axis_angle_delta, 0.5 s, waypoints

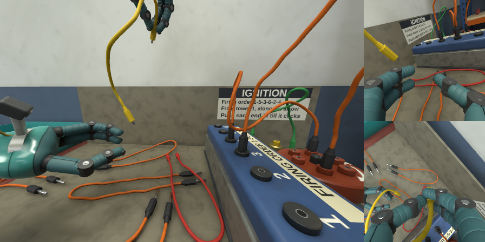R 545 41 1234, 39 14 -91, 67 -72 17, 0, tips 0 -5 143, 12 5 145, -12 14 147. L 440 112 971, 46 -88 -14, -85 -38 -36, 28, tips 0 23 146, 12 -22 147, -12 -22 147. Base. Head -4 13. Camera 201 -7 1073, 97 -7 -23, -7 -100 0

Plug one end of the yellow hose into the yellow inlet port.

right position: 0.0 0.0 0.0; thumb: 0.0 1.2 -0.6; index: 0.0 1.4 0.5; middle: 0.0 -2.1 -0.9
left position: 1.1 1.1 1.7; rotation: -0.79 0.41 0.45 30.9; gripper: 2.8; thumb: 0.0 -0.1 0.0; index: 0.0 0.1 0.1; middle: 0.0 -0.1 0.0
base: 0.0 0.0 0.0
